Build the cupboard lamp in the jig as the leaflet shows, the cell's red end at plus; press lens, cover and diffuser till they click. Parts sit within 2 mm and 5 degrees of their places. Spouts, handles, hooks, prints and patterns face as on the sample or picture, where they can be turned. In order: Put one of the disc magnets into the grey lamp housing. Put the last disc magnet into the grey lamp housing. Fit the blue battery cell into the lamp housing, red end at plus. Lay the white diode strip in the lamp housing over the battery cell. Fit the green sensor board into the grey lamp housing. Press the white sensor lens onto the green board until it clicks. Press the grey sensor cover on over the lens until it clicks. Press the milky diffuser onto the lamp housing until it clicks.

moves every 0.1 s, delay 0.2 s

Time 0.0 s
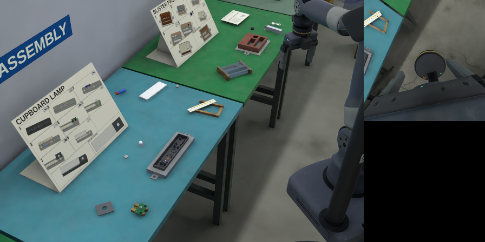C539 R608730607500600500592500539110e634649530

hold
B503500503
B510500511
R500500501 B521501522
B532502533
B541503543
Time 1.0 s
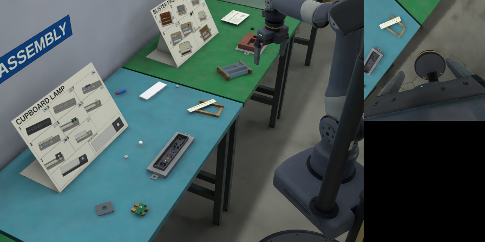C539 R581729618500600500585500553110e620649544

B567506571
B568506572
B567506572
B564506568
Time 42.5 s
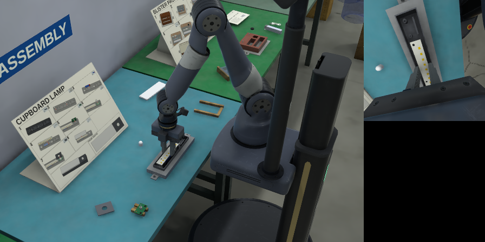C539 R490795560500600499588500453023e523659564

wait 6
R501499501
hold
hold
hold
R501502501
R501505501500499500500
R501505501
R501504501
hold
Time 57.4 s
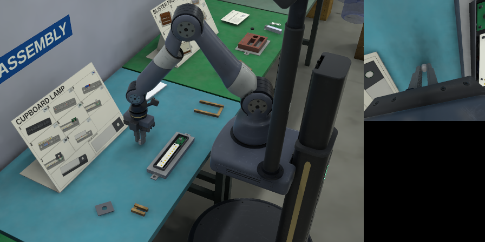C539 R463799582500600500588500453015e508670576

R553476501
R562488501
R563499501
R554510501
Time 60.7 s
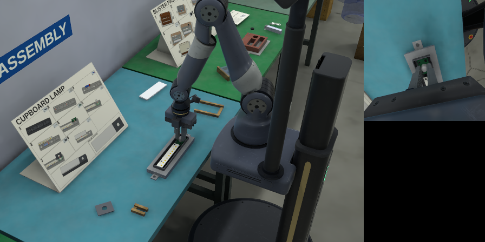C539 R502797582500600500588500453015e525658577

R501497500
R501497500
hold
hold
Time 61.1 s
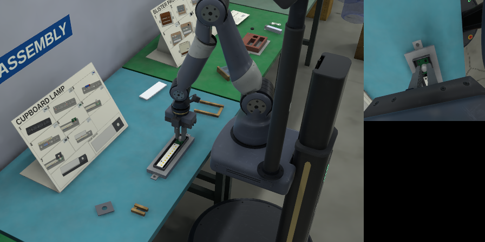C539 R502797582500600500588500453015e526658577

hold
R501501500
R501503500
hold
hold
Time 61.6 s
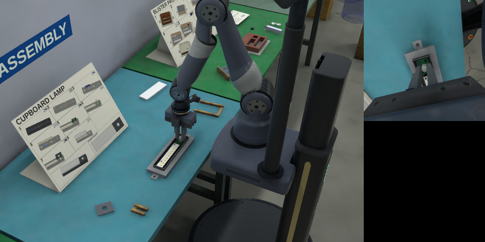C539 R502797582500600500588500453015e526657577

hold
R501500500499500500510
R501500500499500500505
R500500501500500500500
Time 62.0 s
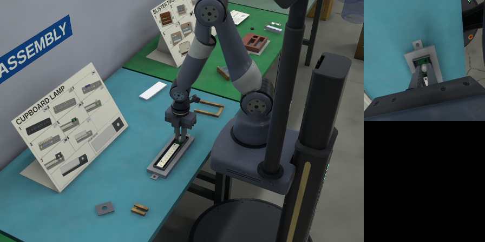C539 R502797582500600500588500453016e525658577

hold
hold
hold
R501491500
R501484500
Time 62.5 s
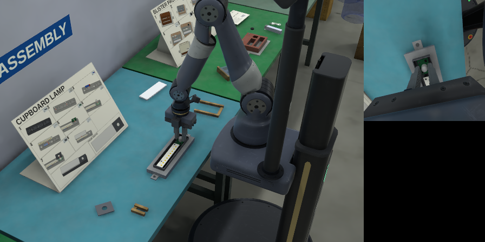C539 R502797582500600500588500453020e525658577

R501487500
hold
hold
hold
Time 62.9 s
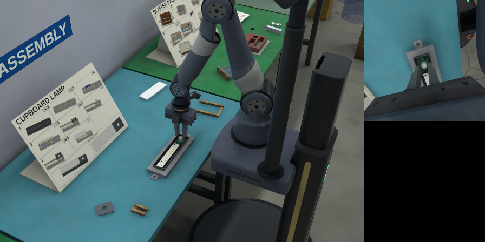C539 R502793582500600500588500453020e530655576

R498493497500497500540
R493486491500493500540
R484483479500483500540
R474484466500473500534
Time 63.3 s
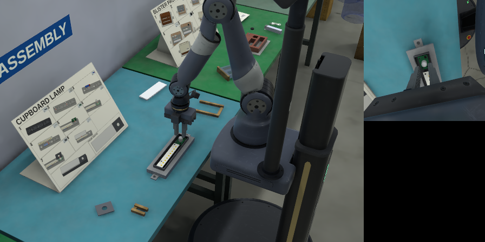C539 R501791581500600500590500456026e531655576

R465487455500462500500
R461491450499452500500
R461495450499448500500
R462497451499446500500
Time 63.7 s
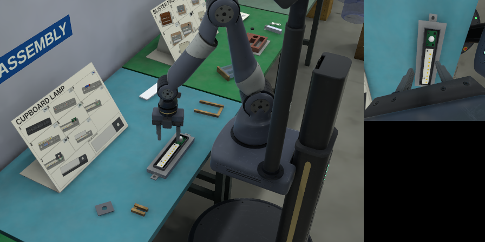C539 R488785565500600501600500500062e533654568

R464498453499446500500
R465499454499446500500
R464501454500447500500
R463501452499446501500
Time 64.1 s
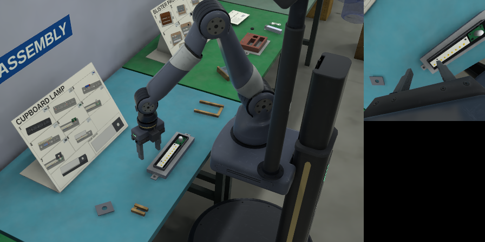C539 R472784544501600500569499572065e524659559

R461503450499448501500
R460504449499451500500
R459508447500460500500
R460513449499471501500
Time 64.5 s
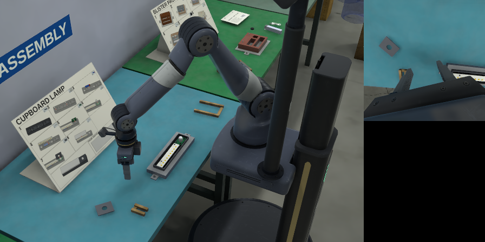C539 R457784526500600501507499600065e514668548

R468519459499484501500
R477524471
R488522485
R496517496
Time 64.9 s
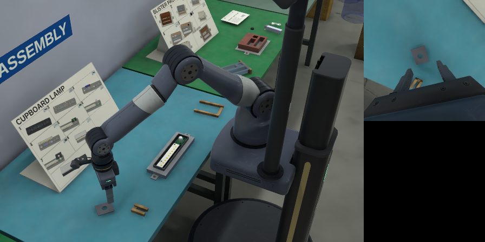C539 R439791503500600501462499592065e503684536

R500507501
R501502501
R501499501500500500500
hold
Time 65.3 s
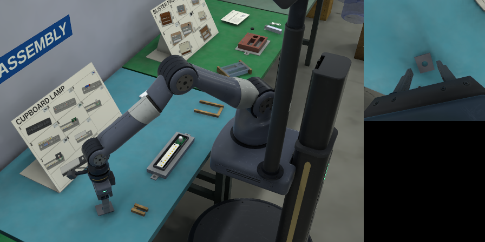C539 R437797501500600500462500593065e499691533

R501499501
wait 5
R500508501
R500515501
R500516501
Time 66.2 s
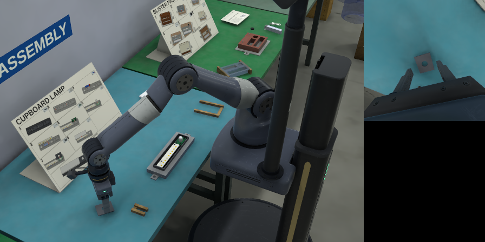C539 R437798501500600500462500593065e499691533

R500511501
R501506501
hold
hold
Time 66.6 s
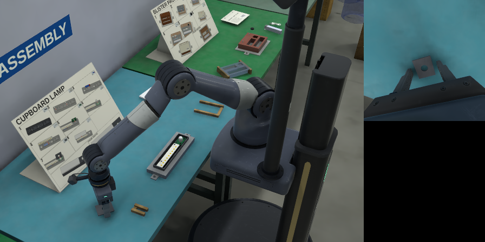C539 R437804501500600501462500593065e497695532

hold
hold
R501499500500500500471
hold
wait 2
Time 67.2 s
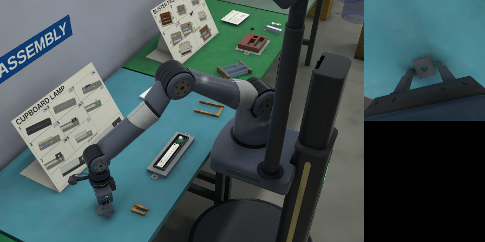C539 R437804501500600501462500593059e497695532

hold
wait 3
R501491501
R502481503
R508469511500497500500
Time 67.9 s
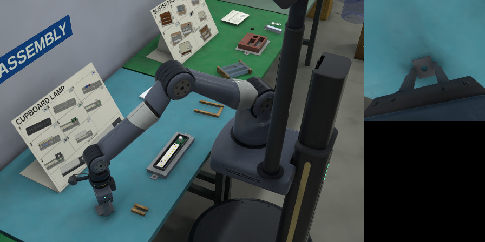C539 R437804501500600501462500593045e497695532

R517463521500493500500
R528466535500490500500
R537474547500487500500
R542482552500485500500
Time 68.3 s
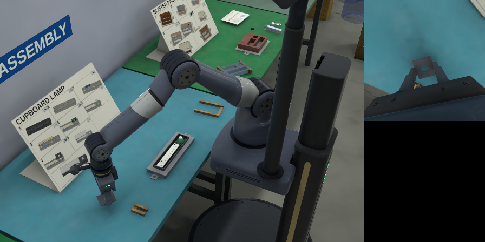C539 R439795504500600500459500591045e502685536

R543488554500483500500
R543494555501482499500
R544496556501482499500
R544498555501483500500
